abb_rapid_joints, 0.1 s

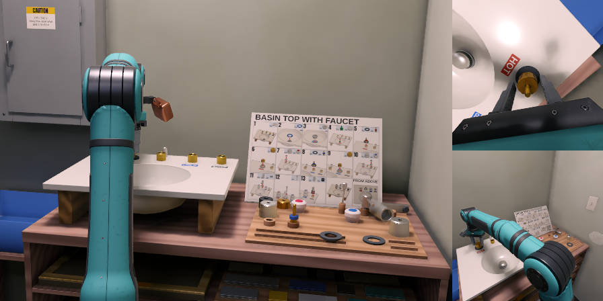R joints -6 14 81 0 85 53, 799 73 975, -1 0 -100, 74 67 0, 50. Base. Camera -841 -192 1328, 98 -2 -21, -2 -100 3
MoveAbsJ [-5.6,14.1,80.8,0.2,85.0,53.3], vmax, fine, tool0;
g_MoveTo 50.4;
Set_base [0.0,0.0,0.0];

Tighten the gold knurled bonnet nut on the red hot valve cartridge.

MoveAbsJ [-5.5,14.2,80.7,0.3,85.2,18.3], vmax, fine, tool0;
